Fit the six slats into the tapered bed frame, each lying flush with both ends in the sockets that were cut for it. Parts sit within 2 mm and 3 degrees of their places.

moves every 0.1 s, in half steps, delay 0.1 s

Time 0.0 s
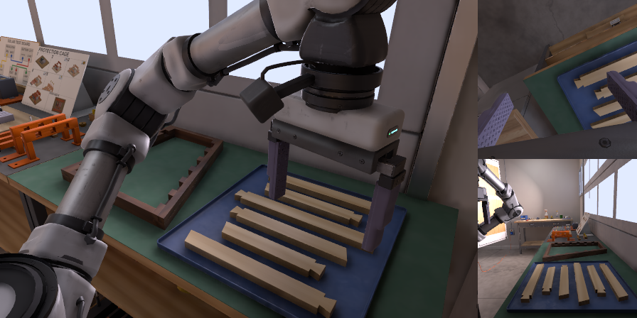C526 R519552324501600500432501573110e457538374

hold
B502502501
B506507505
B512513510
B519520515
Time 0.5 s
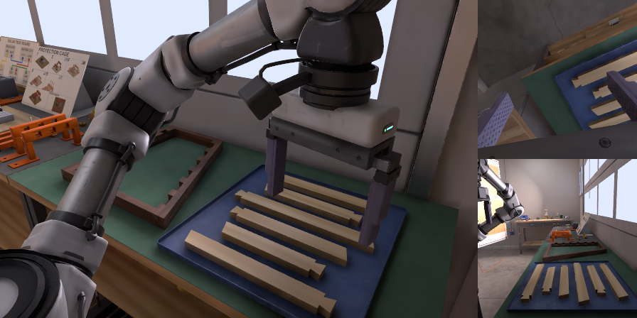C526 R518552329501600500431501572110e456538378

B524527519
B529532523
B532536526
B535539529
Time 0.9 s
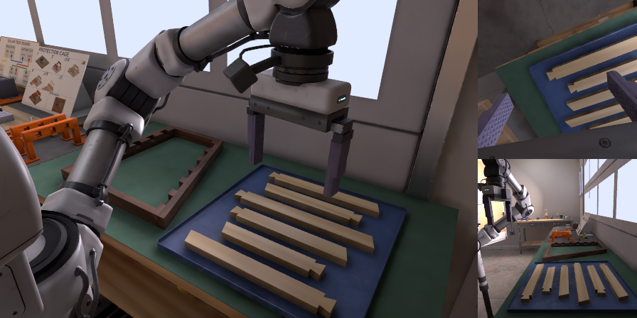C526 R512552355501600500426501567110e447538400

B536541530
B537542531
B537542530
B536540529
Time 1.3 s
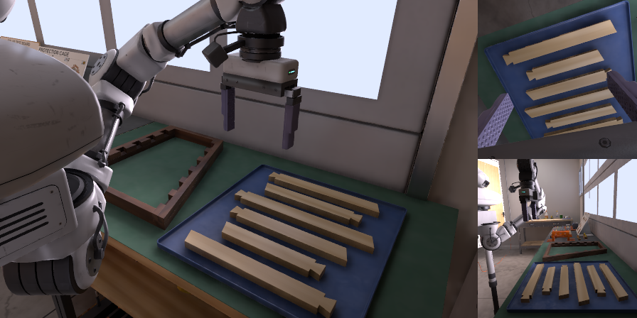C526 R502552389501600500420501560110e433538427

B533537527
B529533525
B525528521
B521522517
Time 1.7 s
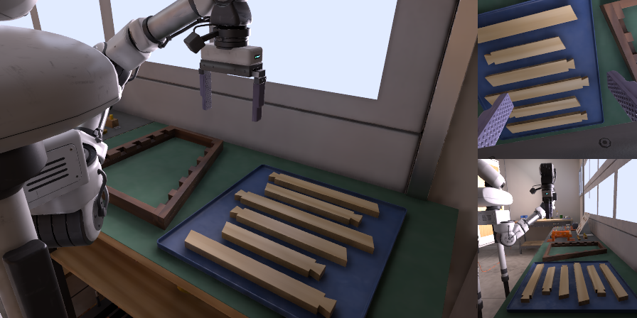C526 R491552416501600500416501554110e419538449

B515516512
B509510507
hold
hold
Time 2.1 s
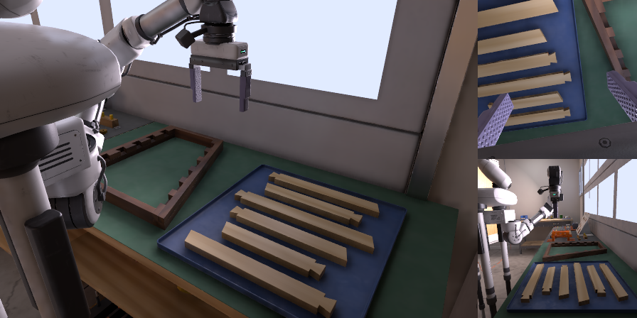C526 R487552425501600500415501552110e414538456

hold
hold
hold
R514518500500488500460
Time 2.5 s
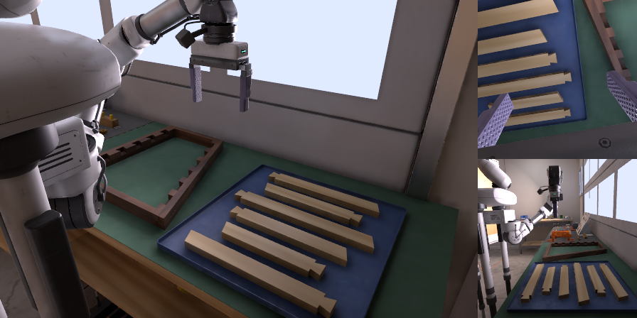C526 R487552425501600500415501552110e415538456

R530538499500474500460
R545560498500462500460
R557576499500452500500
R566586500500444500460e538512508
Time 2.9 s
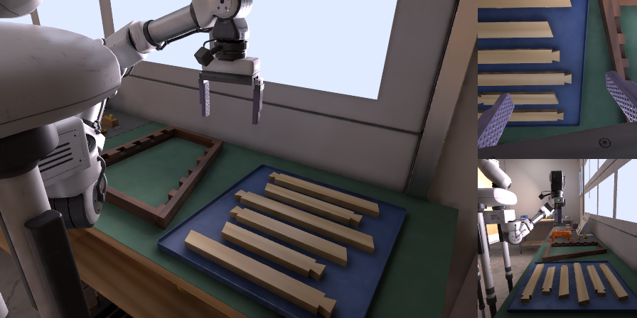C526 R496564425500600500404500528093e418537456

R571592499501438499465e553528515
R574596499501436499500e565542519
R575598498501436499500e562534513
R575596498500436497500e566544512
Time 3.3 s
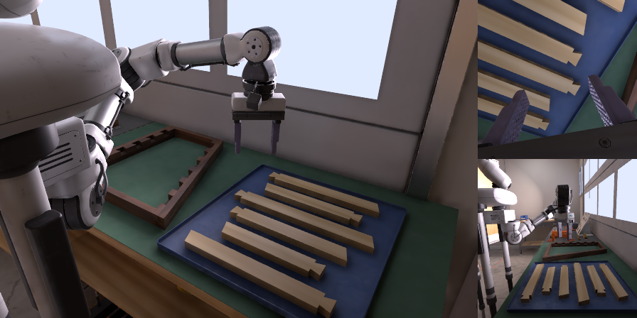C526 R512584425500600500402500481060e431544459

R574596499500436497500e568548510
R574598499500436500500
R572596498500438500500
R564588497501442499500
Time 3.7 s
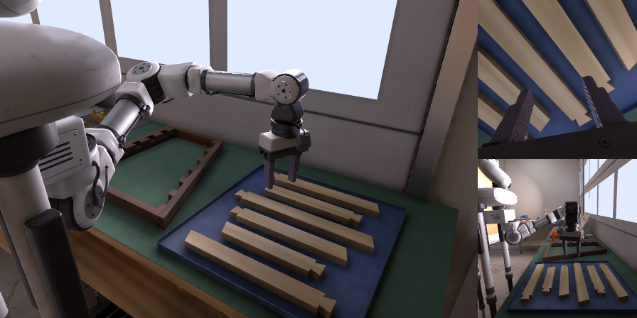C526 R527605425499600500421499439058e445551459

R552578500500450497500
R538560500500462497500
R527542499501474499500
R516522499501486499500
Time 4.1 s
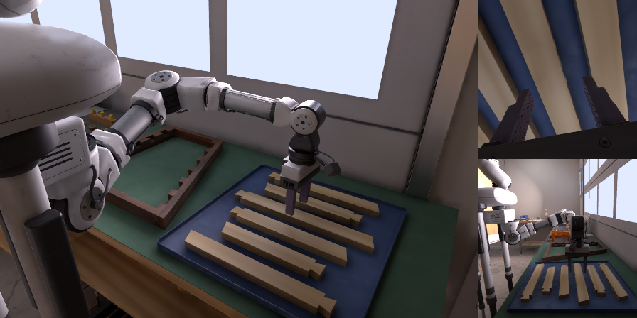C526 R536618425500600500442500418058e453556458

hold
hold
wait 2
R503504506499500499500
R503510511
